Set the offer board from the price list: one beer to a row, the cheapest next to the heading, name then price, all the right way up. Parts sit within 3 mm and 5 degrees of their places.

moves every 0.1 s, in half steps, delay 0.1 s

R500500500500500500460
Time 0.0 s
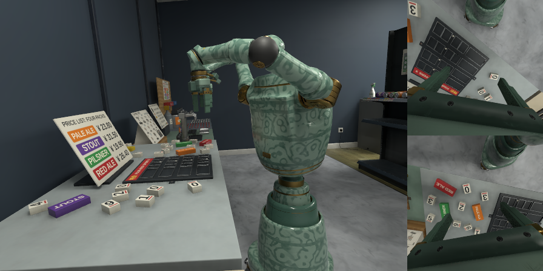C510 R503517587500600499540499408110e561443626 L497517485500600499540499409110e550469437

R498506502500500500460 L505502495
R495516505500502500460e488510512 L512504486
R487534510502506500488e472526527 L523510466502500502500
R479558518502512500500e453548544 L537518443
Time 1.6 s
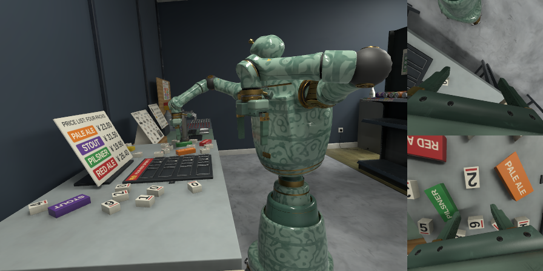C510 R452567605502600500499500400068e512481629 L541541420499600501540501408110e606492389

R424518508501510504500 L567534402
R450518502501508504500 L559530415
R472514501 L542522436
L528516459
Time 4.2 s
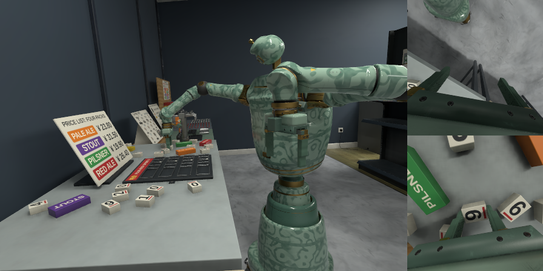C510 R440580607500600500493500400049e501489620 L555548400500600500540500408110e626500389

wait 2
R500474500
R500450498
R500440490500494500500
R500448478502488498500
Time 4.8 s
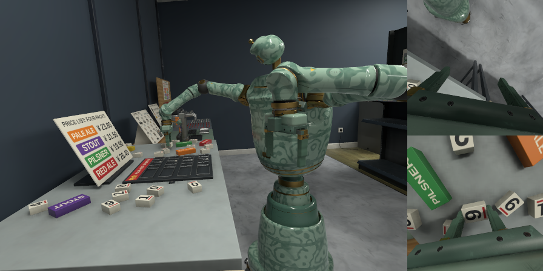C510 R440572606499600499494499400049e503485621 L555548400500600500540500408110e626500389

R499458456502474498500
R497468434500460500500
R498478411498446500500
R497488397500438500500
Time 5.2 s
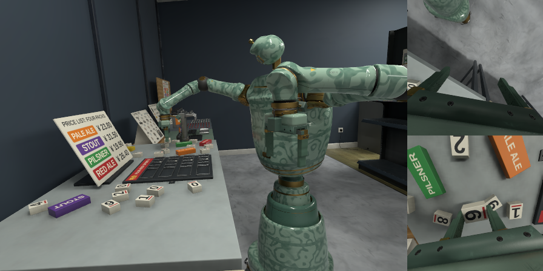C510 R439565593500600500521500402049e501481617 L555548400500600500540500408110e626500389

R496496391500434500500
R496498391498434500500
R496500391498434498500
R496500391498434500500
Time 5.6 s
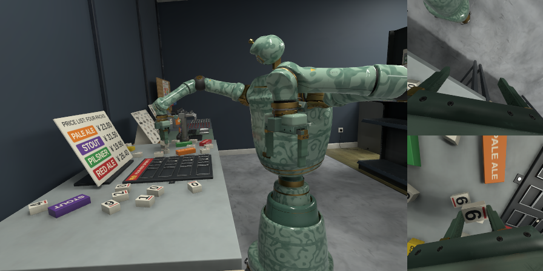C510 R438564571500600500564500423049e495482605 L555548400500600500540500408110e625500389

R496500391498434500500
R496498391498434500500
R496498391500434500500
R497500393500436500500e481536434
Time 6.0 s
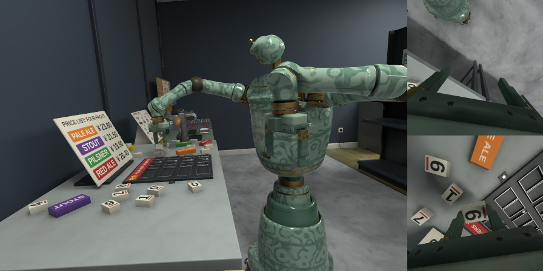C510 R437564548501600500592500461049e490484590 L555548400500600500540500408110e626500389

R498504413498446502500e481554459
R498504454498470502500e491538485
Re495516497
hold
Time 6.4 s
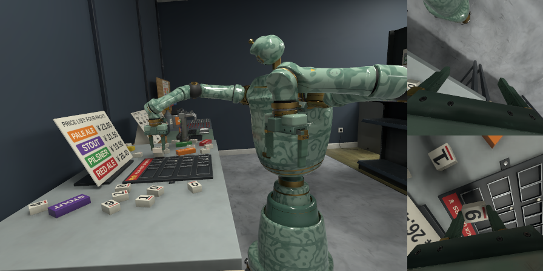C510 R437565536500600500599500486049e488492584 L554548400500600500540500408110e626500389

R502500502
hold
hold
R501498508 B500500502
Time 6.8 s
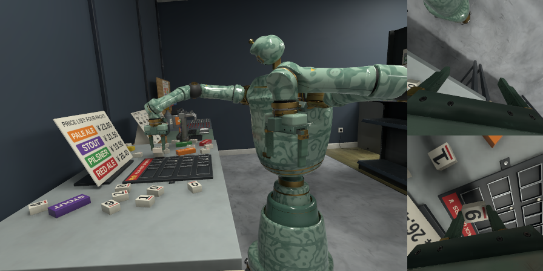C510 R437565536500600500599500485049e488492584 L555548400500600500540500408110e626500389

R503498516500502500500 B501499505
R506498523500504500500 B501499509
R507498529500506500500 B501499513
R508498537500506500500 B502498516
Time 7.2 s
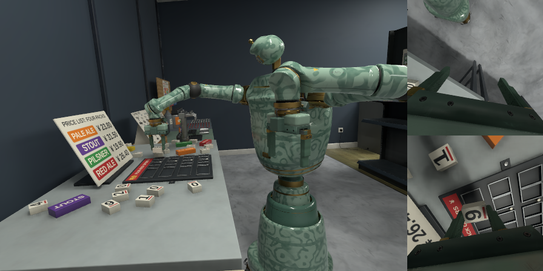C510 R437565537500600500599500485049e487491586 L557548399500600500542500409110e628500389

R510498543500508500500 B502498519
R510500549500508498500 B502498521
R512498549500508498500 B503497522
R511496549500510500500 B503497522
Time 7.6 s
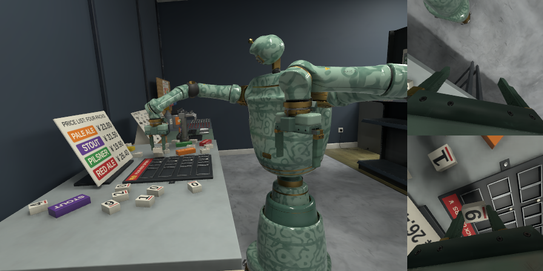C510 R437565537500600499599500485049e484490588 L564548397500600500547500412110e635500391

R508500552500510500500 B503497522
R509500550500508500500 B502498521
R510498544502508500500 B502498520
R509498538502506500500 B502498518
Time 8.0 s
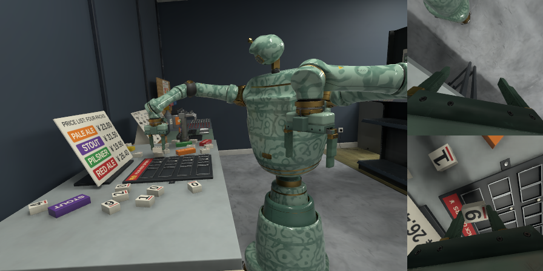C510 R437565537500600500599500485049e481489590 L570548395500600500553500415110e642500394

R507498530500506500500 B502498515
R504500524 B501499511
R504498516 B501499506
hold
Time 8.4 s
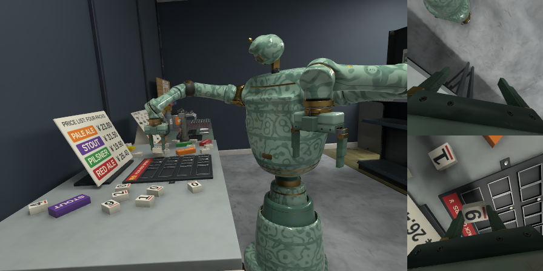C510 R437565536500600500599500486049e480488591 L574548394500600500556500417110e646500395

hold
hold
hold
R500504482500490500500e496496482
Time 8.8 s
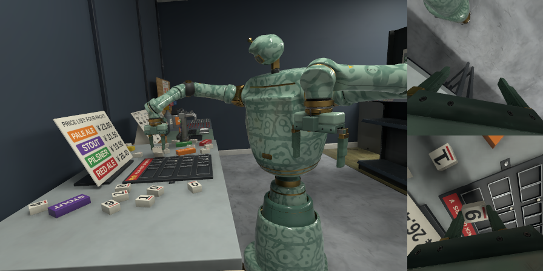C510 R437565536500600500599500486049e480488591 L574548394500600500556500417110e646500395

R500508468500480500500e491492462
R501514464500480500500
R500514474500486500500
R500510488
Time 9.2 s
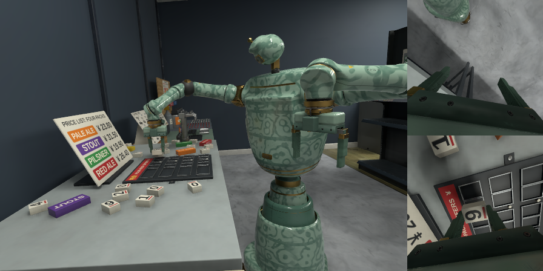C510 R437567530500600500600500498049e478488584 L574548394500600500556500417110e646500395

R500504496
R500502500
hold
hold
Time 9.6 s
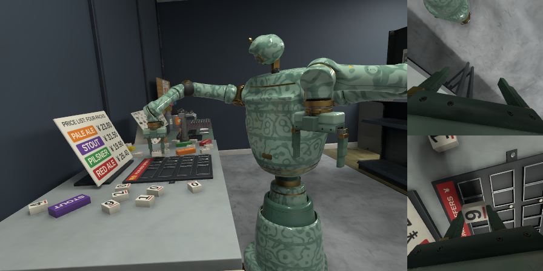C510 R436568530500600500600500499049e478489584 L574548394500600500556500417110e646500395

hold
R500510504500498500500
R500522504
R500526504
R500524500
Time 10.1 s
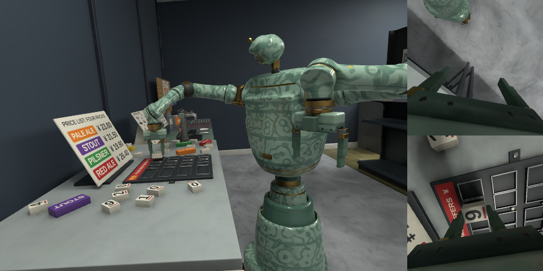C510 R436572530500600500600500499049e477490583 L574548394500600500556500417110e646500395

R502520500
R500516500
R500514502
R500512502
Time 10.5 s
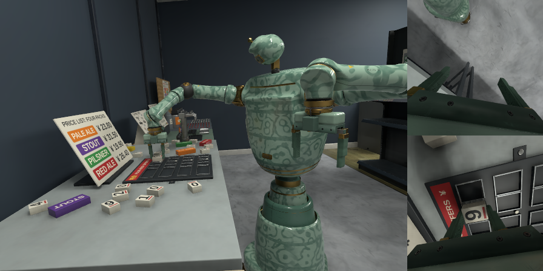C510 R436576530500600500600500499049e477492583 L574548394500600500556500417110e646500395

R502506500
R502502500
hold
hold
R500502500500500500513
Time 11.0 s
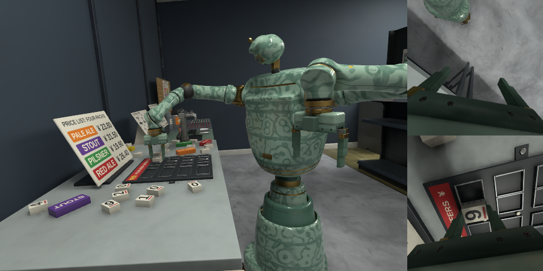C510 R436576530500600500600500499049e477492583 L574548394500600500556500417110e646500395

R500500500
R500498500
R502490502
R502474502
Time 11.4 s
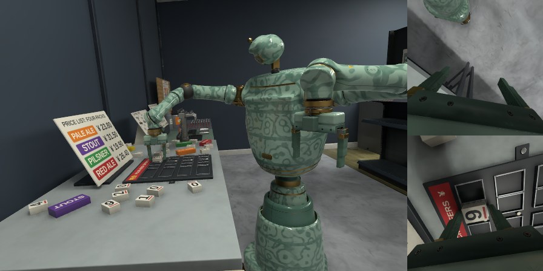C510 R436576530500600500600500499062e477492583 L574548394500600500556500417110e646500395

R502460502500500500506
R504454510
R510460526500502500500
R517474554500504500500
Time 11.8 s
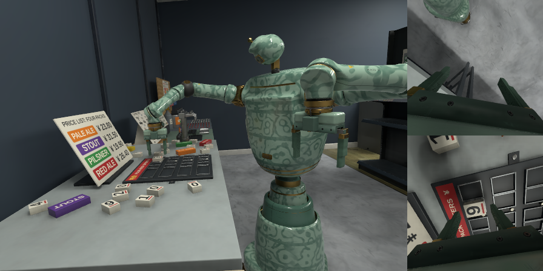C510 R437568533499600500600501499068e479488587 L574548394500600500556500417110e646500395

R527490580500506500500
R535498606500508498500
R542498623500508498500
R544498629502508500500
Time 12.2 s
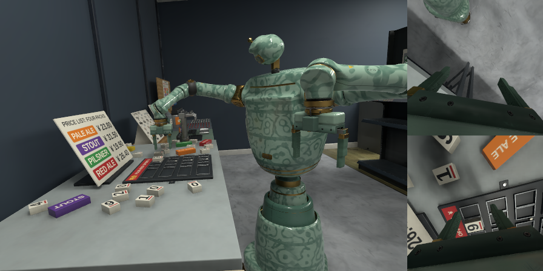C510 R444567553500600499600500494068e486488607 L574548394500600501556500417110e646500395

R546500631502510500500
R546500629502510498500
R546500629502510498500
R544502629502508498500e601630575
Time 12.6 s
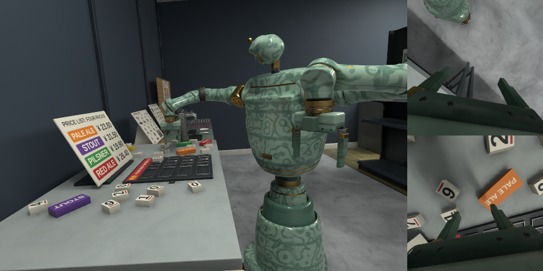C510 R453566579499600499599501487068e504505631 L574548394500600501556500417110e646500395

R544502631502508498500e603618553
R544502633504510498500e599588537
R544500633504510500500
R544500633504510498500
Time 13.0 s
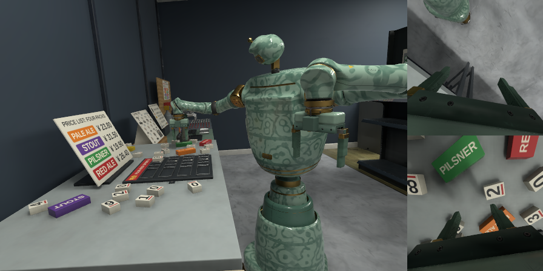C510 R462567605499600499598501481068e525527640 L574548394500600501556500417110e646500395

R544502635502510498500
R544506635502510498500
R544510631504510498500
R540512617504508498500
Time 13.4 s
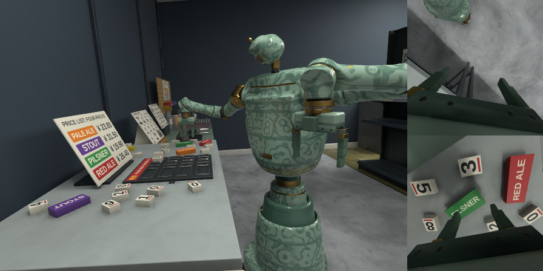C510 R471568632500600499597500475068e540534641 L574548394500600501556500417110e646500395

R533514596502506500500e538512501
R523516568502506500500
R515518542
R506512520
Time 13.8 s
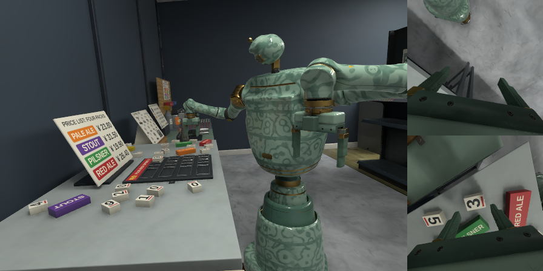C510 R476572647500600499596500471068e546537641 L574548394500600500556500417110e646500395

hold
R500500502
hold
hold
R502512500
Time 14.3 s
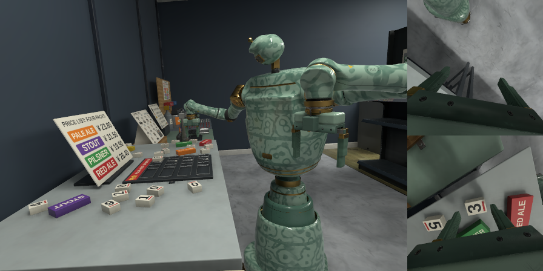C510 R477572648500600500596500471068e546537641 L574548394500600500556500417110e646500395

R504524498
R504530498
R502528500
R500524502
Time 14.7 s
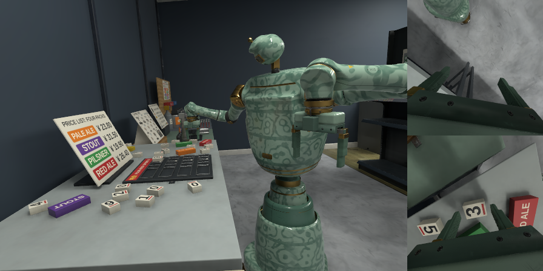C510 R477578647500600500596500471068e547541639 L574548394500600500556500417110e646500395

R500518500
hold
hold
R500500500
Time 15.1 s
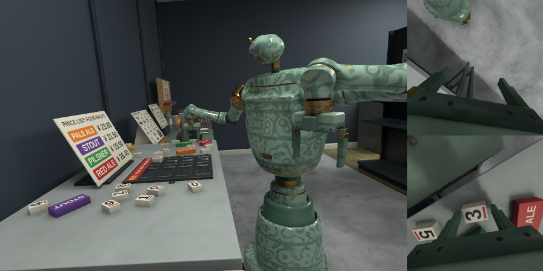C510 R477580647500600500596500471068e547543638 L574548394500600500556500417110e646500395

R500500500500500500467
hold
hold
hold
hold
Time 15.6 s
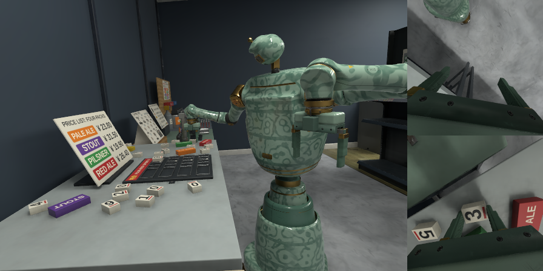C510 R477580647500600500596500471049e547543638 L574548394500600500556500417110e646500395

hold
R500474500
R500450500
R500442490500498500500e496460520
R496450474e494464516
